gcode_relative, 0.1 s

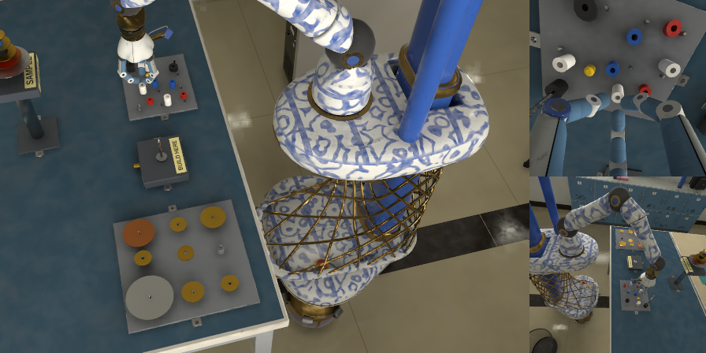R 523 -228 861, 1 0 -100, 24 97 0, 14, tips 0 -19 144, 11 6 144, -11 6 144. Base. Camera 525 939 2028, -17 -55 -82, -97 25 3

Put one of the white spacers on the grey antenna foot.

G91 G1 X0.1 Y0.1 Z-6.9 A0.0 B0.0 C0.0 S26.0
